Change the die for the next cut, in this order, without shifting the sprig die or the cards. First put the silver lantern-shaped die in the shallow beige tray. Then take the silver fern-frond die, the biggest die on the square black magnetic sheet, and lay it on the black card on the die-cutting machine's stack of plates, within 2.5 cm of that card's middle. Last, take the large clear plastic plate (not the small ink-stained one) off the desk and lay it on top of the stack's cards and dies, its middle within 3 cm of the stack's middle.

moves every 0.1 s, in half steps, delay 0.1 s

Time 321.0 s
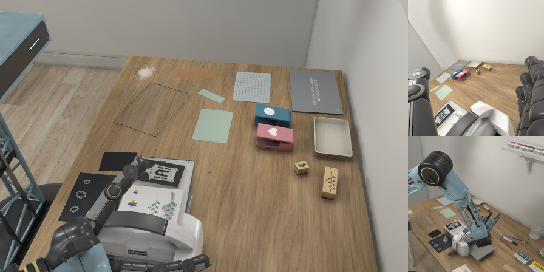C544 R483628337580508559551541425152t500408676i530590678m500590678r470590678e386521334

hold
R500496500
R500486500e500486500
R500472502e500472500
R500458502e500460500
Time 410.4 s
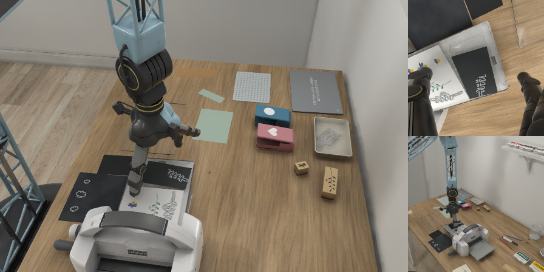C544 R472674406500600501555499584150t500412677i530625657m500585679r470625657e460490408

R505500497500536500500t500509499m500491499
R505500497500536500500t500509500m500496500
R505502497500536500500t500508500m500495500
R505500497500534500500t500507500m500493500
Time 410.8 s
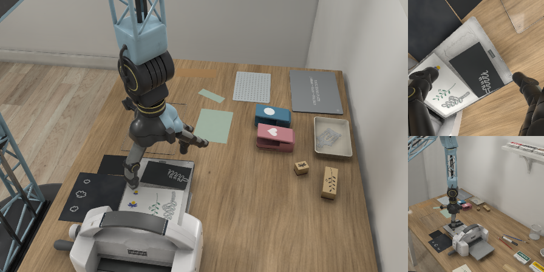C544 R473674406501600501575499566130t500423676i530624658m500576678r470620661e461490407

R505500497500534500500t500506500m500490500
R504500499498536500500t500506499m500490500
R502502498498536500500t500507499m500489500
R505502497500534500500t500507500m500495500
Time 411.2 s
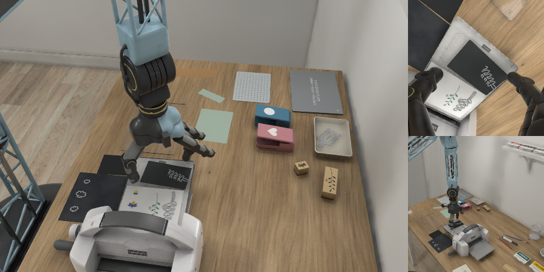C544 R474674405501600500590499544111t500431676i530624658m500565678r470619662e461490408

R505500495500534498500t500507500m500495500
R505500495500536498500t500507500m500494500
R505500497500536500500t500508500m500490500
R504500499500534500500t500508500m500489500
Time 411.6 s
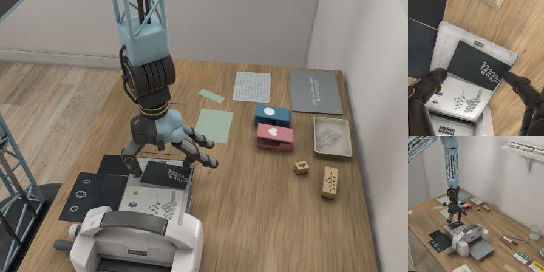C544 R475674404502600500598498519096t500438676i530624658m500557678r470619662e461491407

R504500499500534500500t500508500m500489500
R505500497500536500500t500507500m500489500
R505502497500534500500t500507500m500489500
R504502499500530500500t500508500m500495500
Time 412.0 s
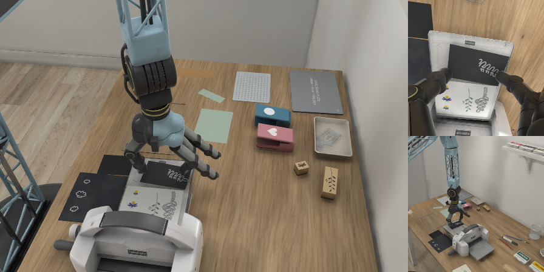C544 R476674404502600500600498493074t500447676i530624658m500544678r470619662e461491409

R502500498500522500500t500510500m500495500
R502500498500514500500t500511500m500496500
R502500498500508500500t500504499i500499500m500492499r500505496
Rt500511498i500497503m500480496r500502499
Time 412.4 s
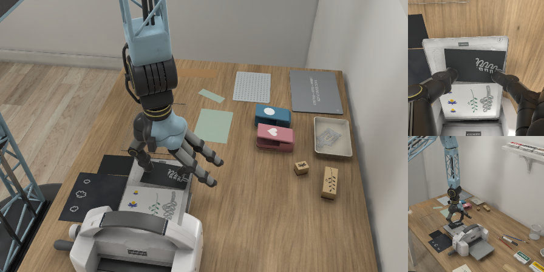C544 R476675404501600500598499479057t500457676i530624658m500537678r470619662e462491410

Rt500502500i500502498m500500501r500505495
Rt500503500i500504496m500501500r500503497
Rt500500501m500510502r500503497
hold
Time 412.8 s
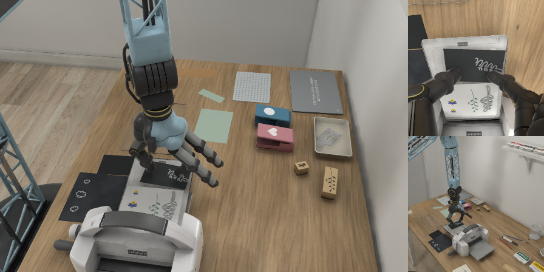C544 R477675404501600500598499478047t500461675i530624658m500531677r470623658e462491410

Rr500501499
R498504500
R498510500
R500512500
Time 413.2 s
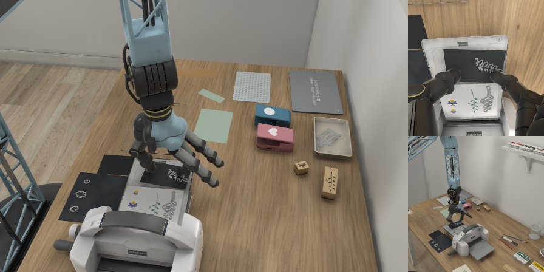C544 R476675403501600500598499478051t500462676i530625657m500536678r470624657e462491410

R500512502
R500508502
R500506500
hold
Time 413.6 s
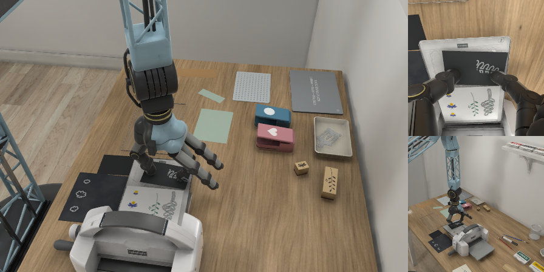C544 R476677404501600500598499478051t500462676i530625657m500536678r470624657e463494408

R500502500
R500502500
hold
R500504500
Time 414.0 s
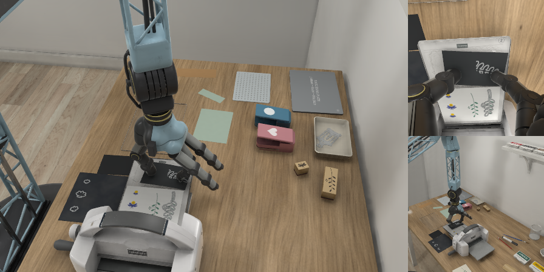C544 R476678404501600500598499478051t500462676i530625657m500536678r470624657e463494407

hold
R500500500
hold
hold
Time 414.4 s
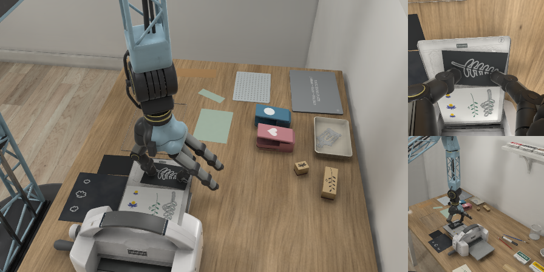C544 R476678404502600500598498478051t500462676i530625657m500536678r470624657e463494406

hold
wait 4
R500502500
hold
hold
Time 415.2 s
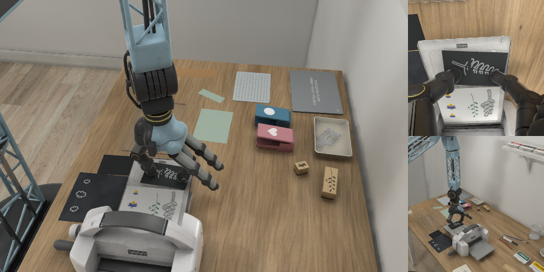C544 R476678404502600500598498478051t500462676i530625657m500536678r470624657e463494406

R498502500t500498500m500503500
R496504501t500499500m500501500
R494502501t500496500m500505500
R494502501t500499500m500502500
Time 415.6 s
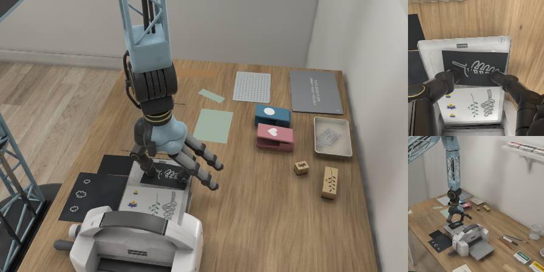C544 R476678404502600500598498478052t500462676i530625657m500537678r470624657e463494406

R494504501t500495500m500506500
R494502501t500498500m500503500
R494502501t500493500m500507500
R494502501t500495500m500504500
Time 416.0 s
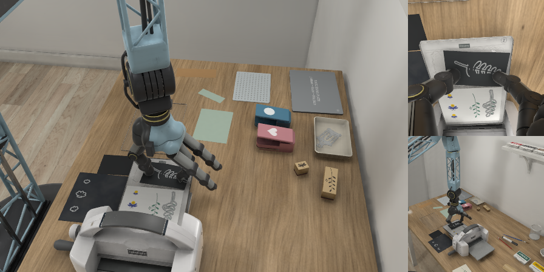C544 R475678404502600500598498478058t500460676i530625657m500541677r470624657e462494404

R494502501t500492500m500507501
R494502501t500490500m500508501
Rt500491500m500508501
Rt500497500
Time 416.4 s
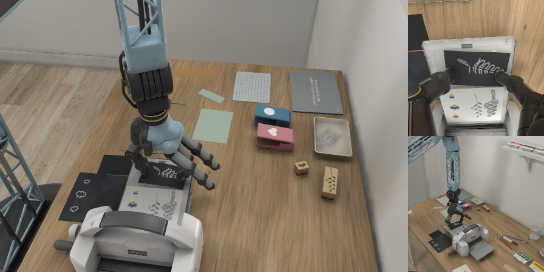C544 R474678404502600500598498478071t500453676i530625657m500546678r470624657e462494403

Rt500501500
Rt500503500m500501500
hold
Rm500499500
Rm500498500
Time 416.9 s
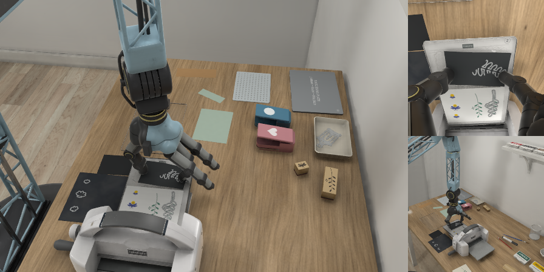C544 R474678404502600500598498478077t500451676i530625657m500550678r470624657e462494402

Rm500497501
Rt500502500m500496501
Rm500496501
R500498500500500500500m500496500
R500492500m500496500
R500492500500498500500t500503500
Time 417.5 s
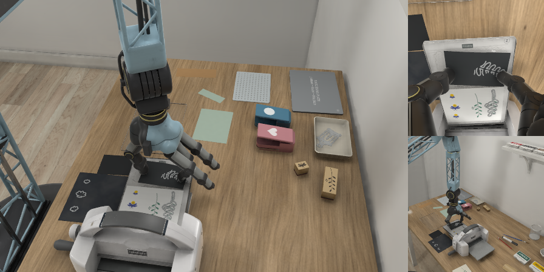C544 R474678404502600500598498478072t500452676i530625657m500547678r470624657e461494401

R499494504500494500500t500505500m500495500
R499498506500494500500t500508500m500493500
R501500506500494498500t500505500m500495500
R501500504500494498500t500505500m500495500
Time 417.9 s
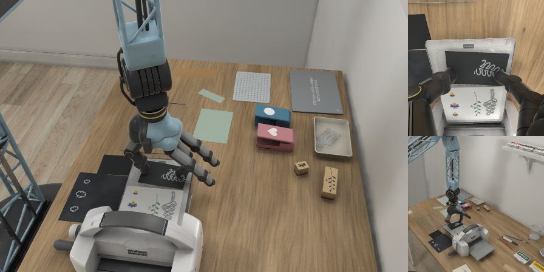C544 R474677405502600500598498481063t500456676i530625657m500542678r470624657e461493402

Rt500505500m500495500
Rt500502500m500496499
Rt500509499i500495504m500487497r500495504
Rt500502500i500500501m500497500r500501500
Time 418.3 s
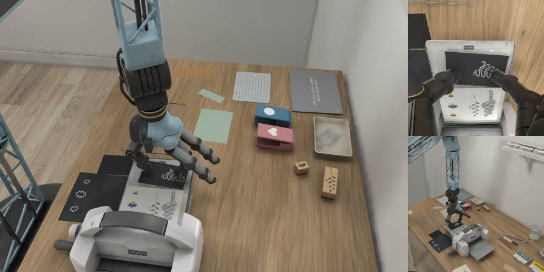C544 R474677405503600500599497484052t500461676i530625657m500536678r470624657e460493401

Rt500505500i500501499m500497501r500501499
Rt500504500m500499501
hold
Rt500507498i500498502m500489497r500498502
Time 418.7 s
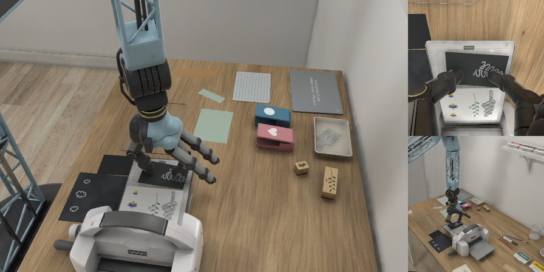C544 R474677405503600500599497484041t500466676i530624657m500530678r470624657e460493401

Rt500501500i500501500m500499500r500501500
Rt500502500i500500501m500497500r500500501
Rt500499501i500501499m500504501r500501499
Rm500503501
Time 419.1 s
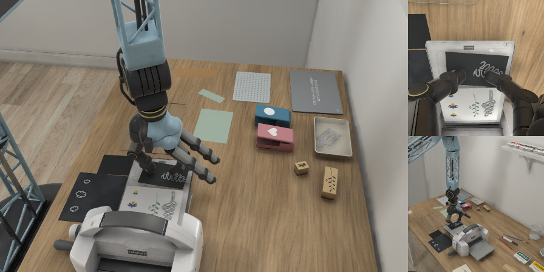C544 R474677405503600500599497484033t500470675i530625657m500526677r470625657e460493401

Ri500502498r500502498
hold
hold
R498502500
R498504500
